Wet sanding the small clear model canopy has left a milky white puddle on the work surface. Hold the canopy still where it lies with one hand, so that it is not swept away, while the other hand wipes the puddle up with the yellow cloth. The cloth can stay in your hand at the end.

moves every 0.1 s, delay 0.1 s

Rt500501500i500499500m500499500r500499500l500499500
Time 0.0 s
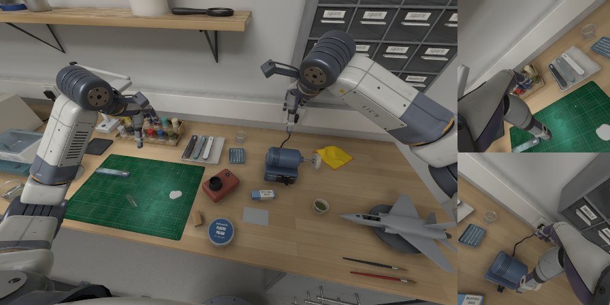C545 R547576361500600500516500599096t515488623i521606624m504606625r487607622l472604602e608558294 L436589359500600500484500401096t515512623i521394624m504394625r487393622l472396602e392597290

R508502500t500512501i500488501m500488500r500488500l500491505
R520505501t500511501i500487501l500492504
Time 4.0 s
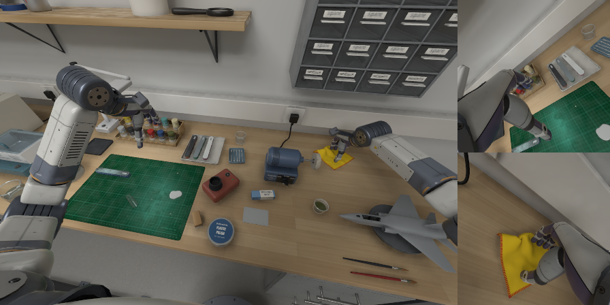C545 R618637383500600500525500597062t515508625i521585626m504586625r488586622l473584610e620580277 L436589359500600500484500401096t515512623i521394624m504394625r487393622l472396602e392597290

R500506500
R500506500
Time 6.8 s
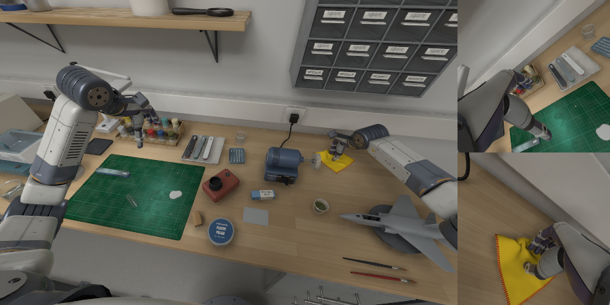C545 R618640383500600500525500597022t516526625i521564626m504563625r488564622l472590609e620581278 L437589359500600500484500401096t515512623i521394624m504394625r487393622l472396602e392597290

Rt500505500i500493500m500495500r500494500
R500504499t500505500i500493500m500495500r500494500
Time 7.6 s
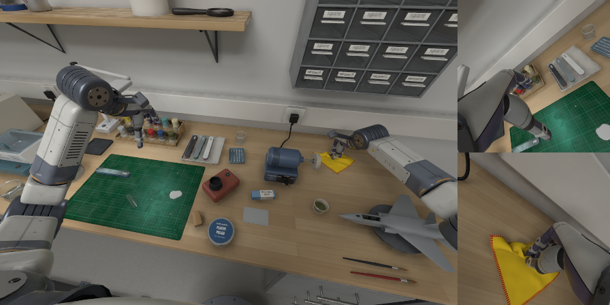C545 R618640384500600501525499597000t515536625i521550625m504550626r488549622l472590609e620581278 L437589359500600500484500401096t515512623i521394624m504394625r487393622l472396602e392597290

Rt501516494i499491496m500496497
Rt503529488i498484493m501492496l501499500
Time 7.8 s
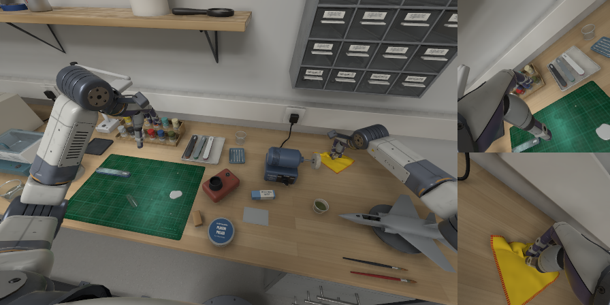C545 R618640384500600500525500597000t515536625i521549625m504550626r488547621l472590609e620581278 L437589359500600500484500401096t515512623i521394624m504394625r487393622l472396602e392597290

Rt505539481i497479490m501489495
Rl500498500
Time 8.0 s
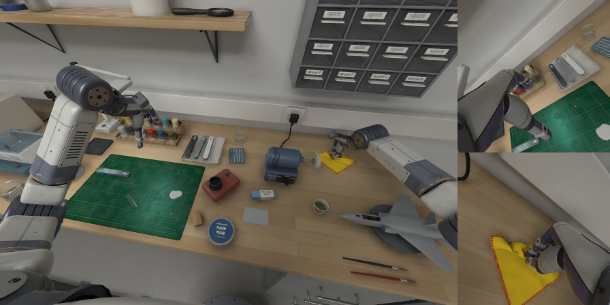C545 R618640384500600500525500597000t515537625i521548625m504548625r488547621l472589609e620581278 L437589359500600500484500401096t515512623i521394624m504394625r487393622l472396602e392597290

Rl500498501
Rt505537481l500498501
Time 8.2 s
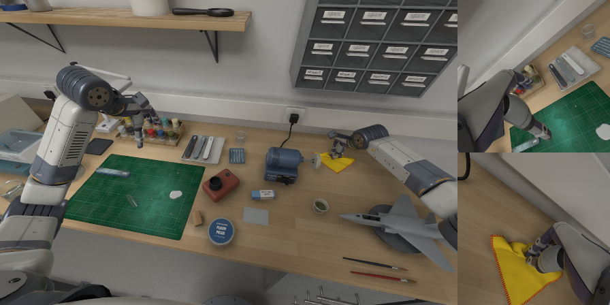C545 R618640384500600500525500597000t515538625i521549625m504548625r488547621l472588609e620581278 L437589359500600500484500401096t515512623i521394624m504394625r487393622l472396602e392597290

hold
Rl500501500
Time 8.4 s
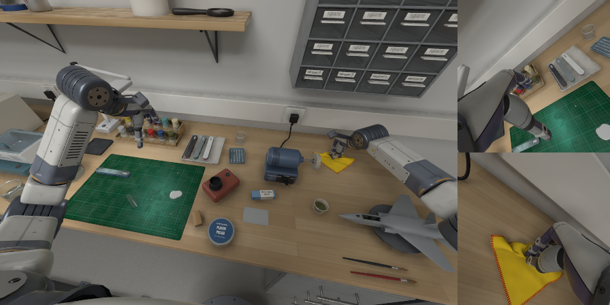C545 R618640384500600500525500597000t515538625i522549625m504548625r488547621l472588610e620581278 L437589359500600500484500401096t515512623i521394624m504394625r487393622l472396602e392597290

R500499500
R500494499
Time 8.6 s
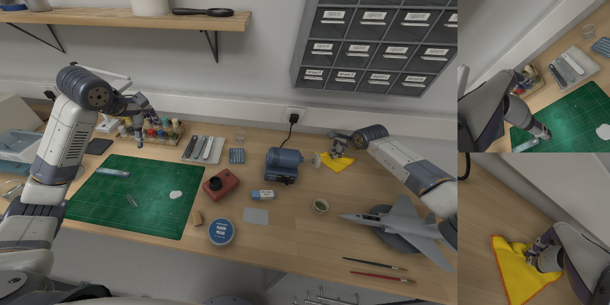C545 R618640383500600500525500597000t515538625i522549625m504548625r488547621l472588610e620581278 L437589359500600500484500401096t515512623i521394624m504394625r487393622l472396602e392597290

R500485498
R500472495
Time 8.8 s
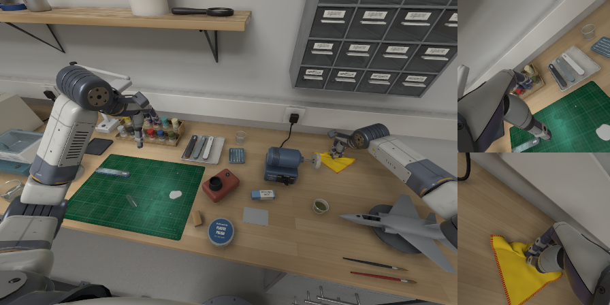C545 R618639383500600500525500597000t515538625i522549625m504548625r488547621l472588610e620581277 L436589359500600500484500401096t515512623i521394624m504394625r487393622l472396602e392597290

R498460491
R496453484
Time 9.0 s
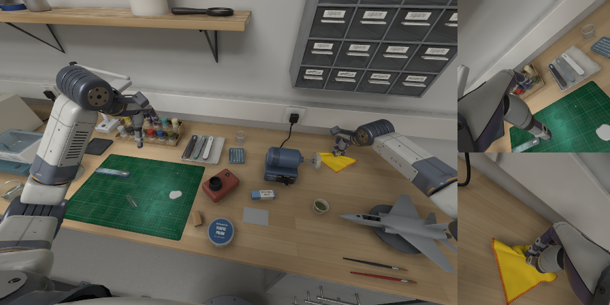C545 R618633382500600500525500597000t515538625i522549625m504548625r488547621l472588610e622579276 L436589359500600500484500401096t515512623i521394624m504394625r487393622l472396602e392597290

R495452476
R495453468
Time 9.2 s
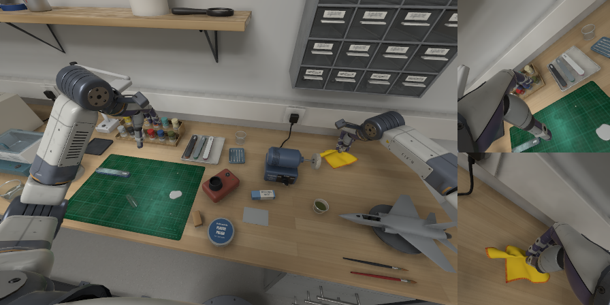C545 R617623378500600500525500597000t515538625i522549625m504548625r488547621l472588610e625576274 L436589359500600500484500401096t515512623i521394624m504394625r487393622l472396602e392597290

R494460465
R494468467
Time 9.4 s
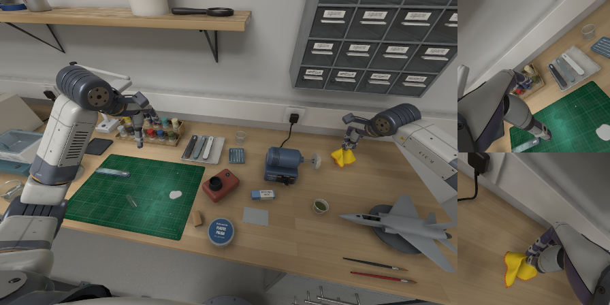C545 R616614372500600501525499597000t515538625i522549625m504548626r488547621l472588610e629572269 L436589359500600500484500401096t515512623i521394624m504394625r487393622l472396602e392597290

R495479475
R497490487
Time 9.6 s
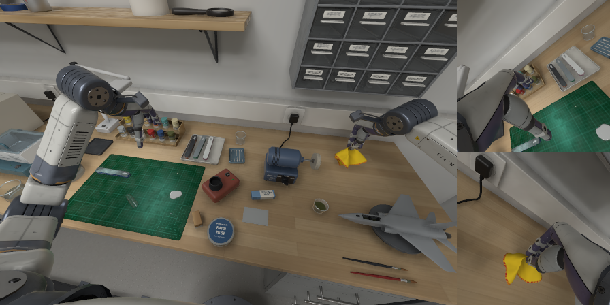C545 R615608366500600501525499597000t515538625i522549625m504548625r488547621l472588610e633569264 L436589359500600500484500401096t515512623i521394624m504394625r487393622l472396602e392597290

R499498496
hold
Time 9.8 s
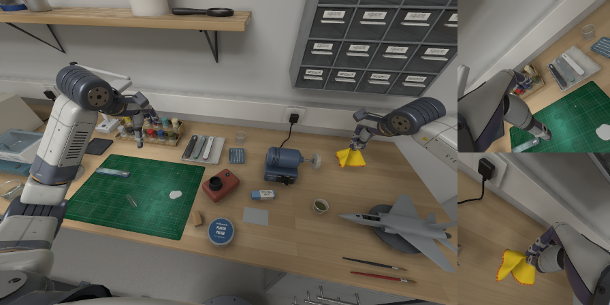C545 R614607363500600501525499597000t515539625i522549625m504548625r488547621l472588610e635568261 L436589359500600500484500401096t515512623i521394624m504394625r487393622l472396602e392597290

hold
hold
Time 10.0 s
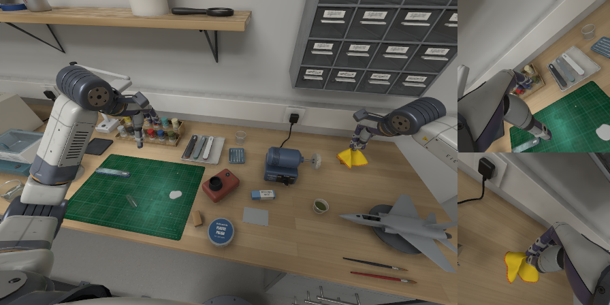C545 R614607363500600500525500597000t515539625i522549625m504548625r488547621l472588610e635568261 L436589359500600500484500401096t515512623i521394624m504394625r487393622l472396602e392597290

hold
R497493490500499500500 L498502497500501500500t500491501i500509501m500509500r500510500l500507504e494498495
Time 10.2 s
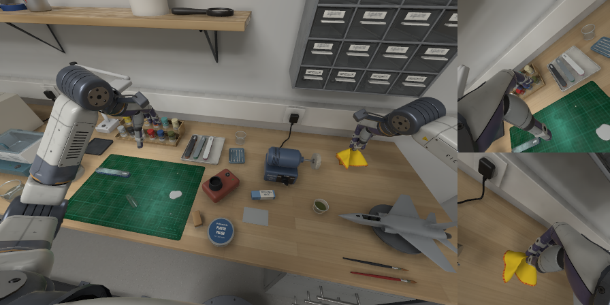C545 R614607363500600500525500597000t515539625i522549625m504548625r488547621l472588610e634568261 L436589359500600500484500401096t515512623i521394624m504394625r487393622l472396602e392597290

R493484479500497500500 L497505494500503500500t500489501i500512501m500512500r500512500l500509505e488496489
R488473466500495500500 L495507489500504500500t500487501i500514501m500512500r500512500l501509504e482494482
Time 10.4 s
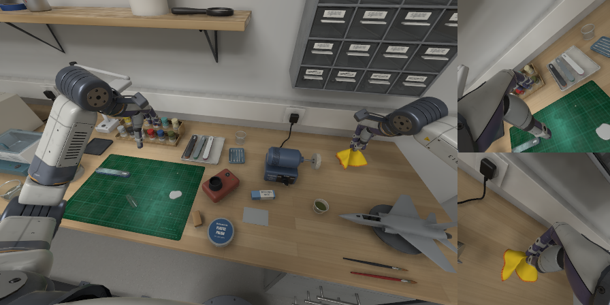C545 R614606361500600500524500597000t515539625i522549625m504548625r488547621l472588610e635568260 L436590358500600500483500401093t515507624i521400625m504399625r488399622l472399604e391597289

R484468458500493500500 L494509486500505500500t500488500i500511500m500512500r500512500l501510504e483496480
R477467455499491500500 L493510486500505500500t500488500i500511500m500512500r500512500l500508503
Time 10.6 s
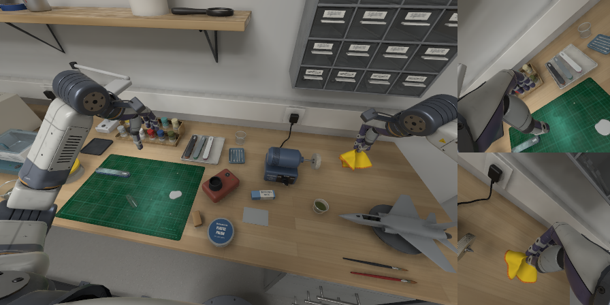C545 R611600354500600500520500598000t515539625i522549625m504548626r488547621l472588610e637566256 L435591356500600500480500402077t515499624i521408626m504406625r488406622l472405607e388596286

R471469457499490500500 L493511487500506500500t500488500i500510500m500512500r500512500l500516502
R462473462499490500500 L492511487500506500500t500488500i500511500m500512500r500512500
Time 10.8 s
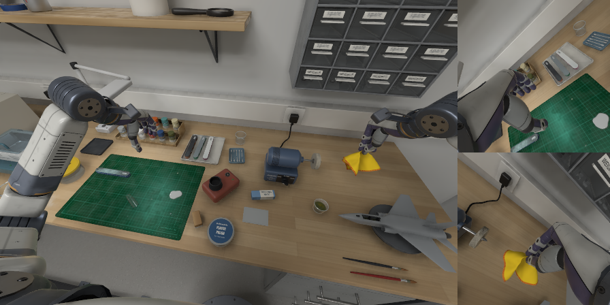C545 R607594346500600500514500599000t515539625i522549625m504548626r488547621l472588610e640563250 L434593353500600500476500403062t515492624i521415626m504414625r488414622l472411609e385596282

R455477468499489500500 L493512486500506500500t500496500i500502500m500501500r500505500l500505499
R447483475499488501500 L493511486500506500500t501485498i500507499m500503499r500505500l500501499
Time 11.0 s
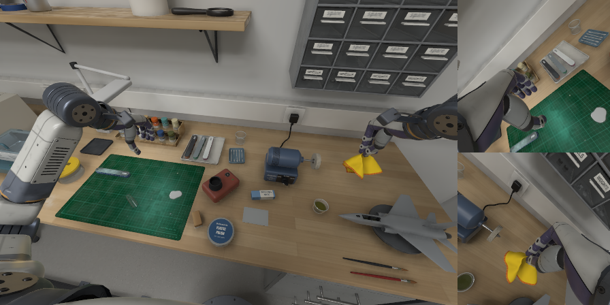C545 R599588338501600501508499600000t515539625i522549625m504548626r488547621l472588610e641561246 L432596351500600500472500404049t515485625i521422626m504421625r488421622l473422610e383596278

R443489483499488501500 L493511487500506500500t500498500i500503500m500503500r500502500
R439496491499488501500 L493512488500506500500t500491499i500508499m500505499
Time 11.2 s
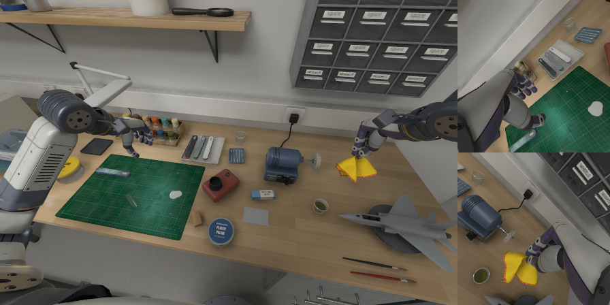C545 R589585334500600500500500600000t515539625i522549625m504548626r488547621l472588610e641560247 L431598348500600500468500405042t516479624i521424625m504421625r488423622l472421609e382597274

R438500497499489500500 L493513488499506500500t499504500i500500501m500503500
R438503500500489500500 L493513488499506500500t500503500i500499500
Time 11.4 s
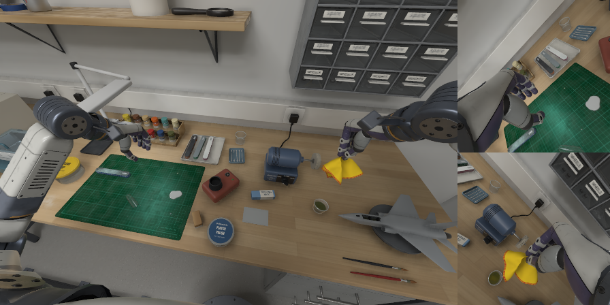C545 R577585332500600500492500600000t515539625i522549625m504548626r488547621l472588610e639561252 L430600345500600500464500407037t515477624i521427625m504424625r488424622l473422609e381598270

R438503501500489500500 L493513488500506500500
R439504501500489500500 L493513488500506500500
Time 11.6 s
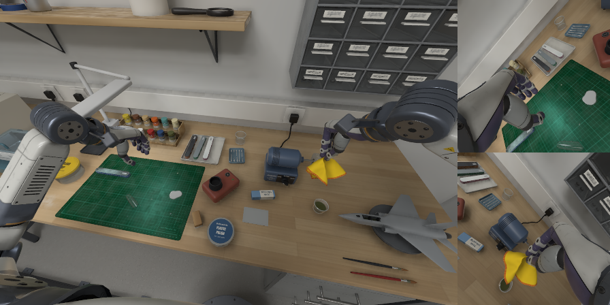C545 R565585332500600500484500599000t515539625i522549625m504549626r488547621l472588610e636562260 L428603343500600500461500408040t515480624i521425626m504425625r488424622l473422609e380600266

R439504501500490501500 L493512488500507500500
R439504501500490501500 L493513488500507500500
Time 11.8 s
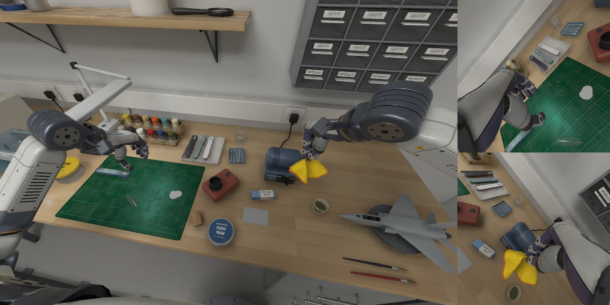C545 R553586332500600500477500597000t515539625i522549625m504549626r488547621l472588610e631563269 L427605341500600500457500410041t515481624i521425625m504425625r488424622l473422609e380602262

R439504501500490500500 L493513489500506500500
R439503501500489500500 L494513489500506500500
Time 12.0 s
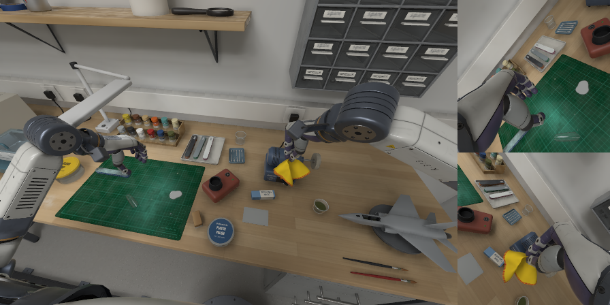C545 R541587332500600500471500596000t515539625i522549625m504548626r488547621l472588610e624564278 L426608338500600500452500412041t515481624i521425625m504425625r488424622l473422609e380603258

R439504501500490500500 L494513490500506500500
R439504501500490501500 L494514490500507500500
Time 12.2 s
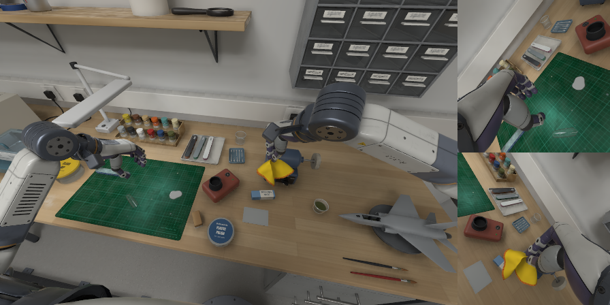C545 R529587332500600500464500593000t515539625i522549625m504549626r488547621l472588610e617565286 L425610336500600500449500414041t515481624i521425625m504425625r488424622l473422609e381605255

R439504501500489501500m501490494 L494514490500507500500
R439503502500489501500 L494514491500506500500
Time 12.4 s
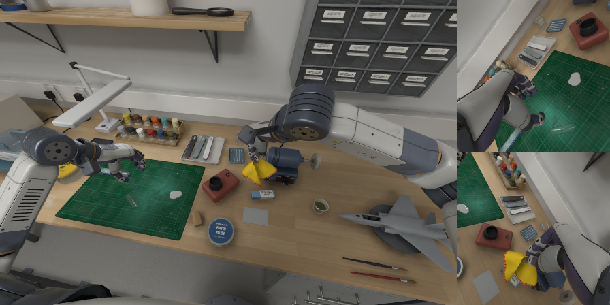C545 R517588332500600499458501591000t515539625i522549625m504549626r488547621l472588610e608565293 L423613334500600500445500417041t515481624i521425625m504425625r488424622l473422609e381606251

R439503502500490500500 L494513491500506500500
R439504501501490500500 L494513492500507500500
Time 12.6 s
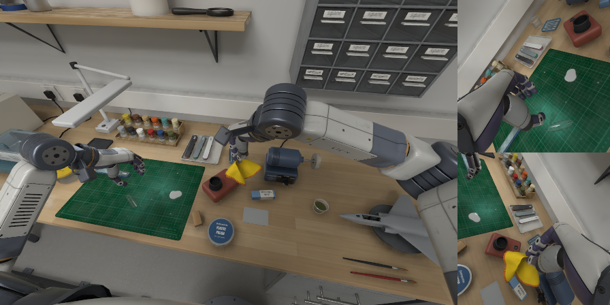C545 R505589332500600499451501587000t515539625i522549625m506549626r488547621l472588610e599565299 L422615332500600501442500419041t515481624i521425625m504425625r488424622l473422609e382607248

R439505501501490501500 L494514492499507500500
R440509501501489501500 L495514493499506500500
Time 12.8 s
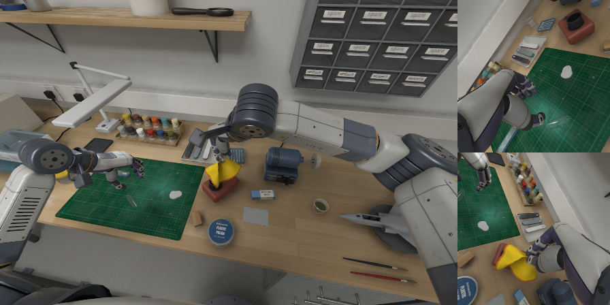C545 R493590332500600499445501584000t515539625i522549625m506549626r488547621l472588610e589564303 L421618331500600500438500422041t515481624i521425625m504425625r488424622l473422609e383608246

R441512501502490502500 L495514493500506500500
R444519501503490503500e458514506 L495514493500506500500
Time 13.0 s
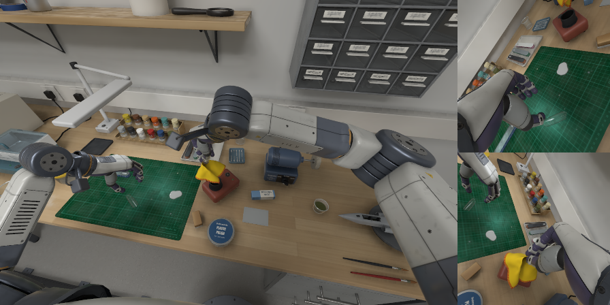C545 R481592332500600500439500579000t515539625i522549625m506549626r488547621l472588610e579564307 L420621329500600500434500424041t515481624i521425625m504425625r488424622l473422609e383609244

R446525501505491504500e463510504 L495514493500507500500
R451534501506491506500e472501503 L496514494500507500500
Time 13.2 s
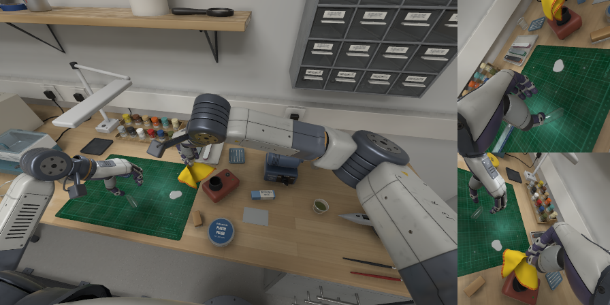C545 R470596332498600502434497575000t514539625i522549625m506549626r488547621l472588610e571566308 L419624328500600500431500427041t515481624i521425625m504425625r488424622l473422609e384610241

R457539502507492507500e479499502 L496514495500506500500
R468539502507493507500 L496512495500505500500
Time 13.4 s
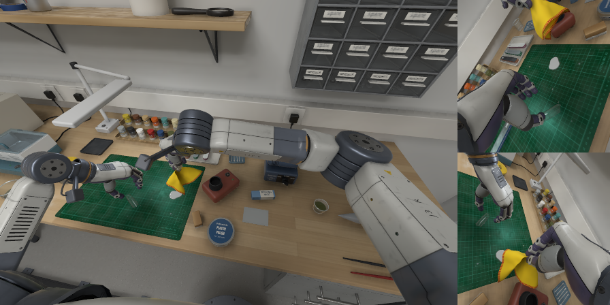C545 R460602333494600506430492571000t514539625i522549625m506549626r488547621l472588610e564566309 L418626327500600500428500431041t515481624i521425625m504425625r488424622l473422609e384610240

R477536501506495507500 L497510496500505500500
R486529501505497506500 L498507497
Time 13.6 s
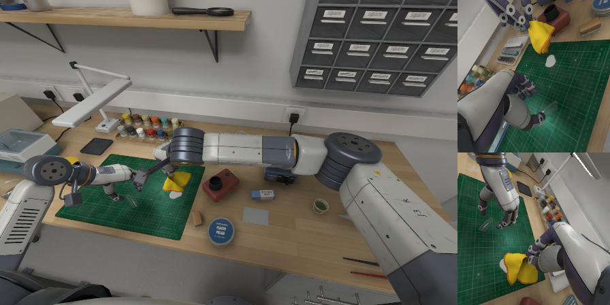C545 R454610333490599510427486567000t514539625i522548625m506549626r488547621l472588610e561567309 L418629326500600500426500433041t515481624i521425625m504425625r488424622l473422609e385610238

R491522501504498505500 L498505498500502500500
R496511500 L499503499
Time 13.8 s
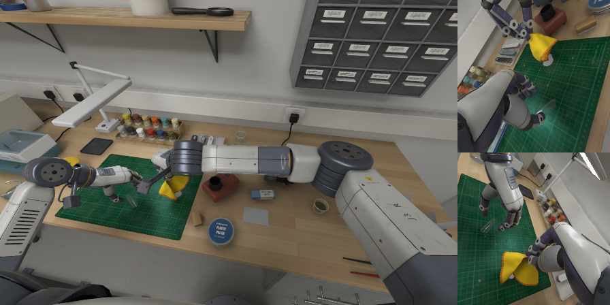C545 R451615333486598512427481565000t514539625i522548625m506549626r488547621l472588610e560572308 L417630325500600500424500435041t515481624i521425625m504425625r488424622l473422609e385611237

L499501499500501500500
hold
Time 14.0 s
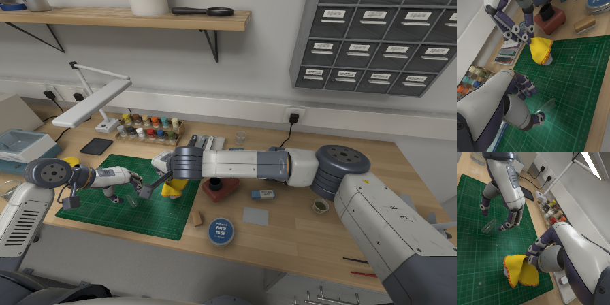C545 R450617333484598514427479565000t514539625i522548625m506549626r488547621l472588610e559574307 L417630325500600500424500435041t515481624i521425625m504425625r488424622l473422609e385611237

L500500500
R500500500
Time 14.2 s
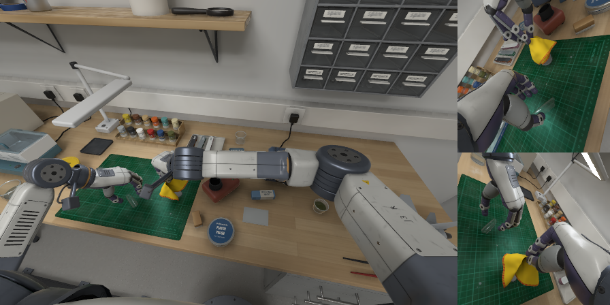C545 R450617333484598514427479565000t514539625i522548625m506549626r488547621l472588610e560574307 L417630325500600500423500436041t515481624i521425625m504425625r488424622l473422609e385611237

hold
hold
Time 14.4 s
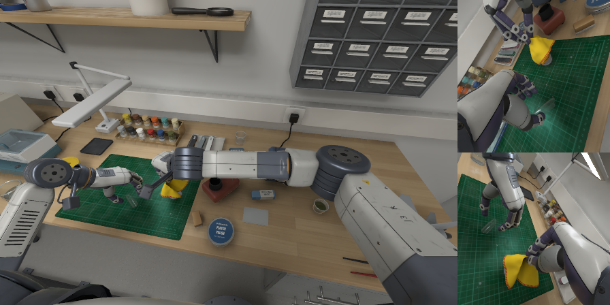C545 R450617333484598514427479565000t514539625i522548625m506549626r488547621l472588610e560574307 L417631325500600500423500436041t515481624i521425625m504425625r488424622l473422609e385611237

L500505500
L500512500
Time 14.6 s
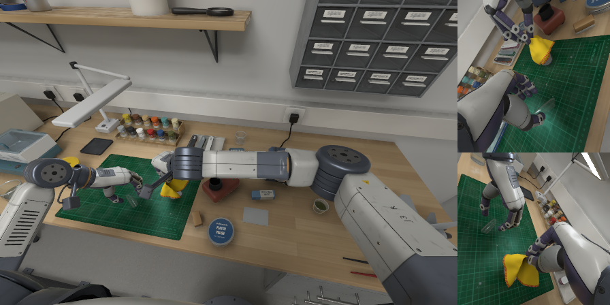C545 R450617333484598513427479565000t514539625i522548625m506549626r488547621l472588610e560574307 L417631325500600500423500436041t515481624i521425625m504425625r488424622l473422609e385611237

L501516499
L501516500
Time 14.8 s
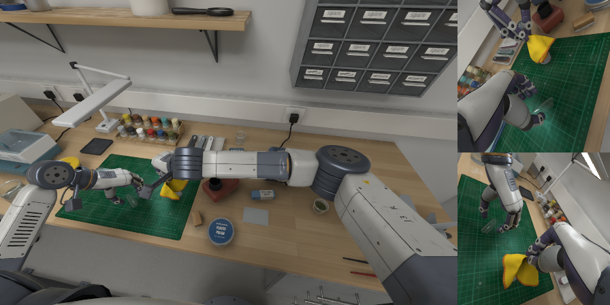C545 R450617333484598513427479565000t514539625i522548625m506549626r488547621l472588610e559574307 L417633325500600500423500436041t515481624i521425625m504425625r488424622l473422609e385611236

L501513500
L500511500
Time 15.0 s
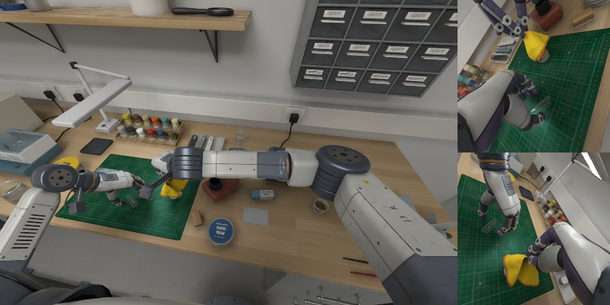C545 R450617333484598513427479565000t514539625i522548625m506549626r488547621l472588610e560574307 L417636325500600500423500436041t515481624i521425625m504425625r488424622l473422609e386612235

L500506500
hold
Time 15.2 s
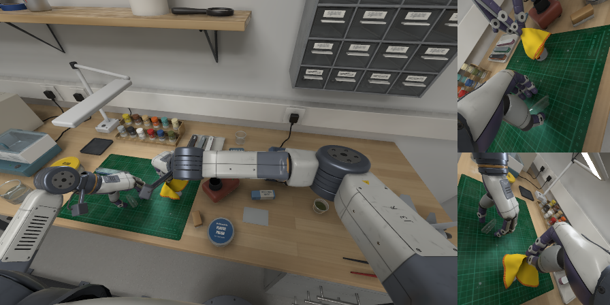C545 R450617333484598513427479565000t514539625i522548625m506549626r488547621l472588610e559574307 L417638325500600500423500436041t515481624i521425625m504425625r488424622l473422609e387613235

hold
L500500500
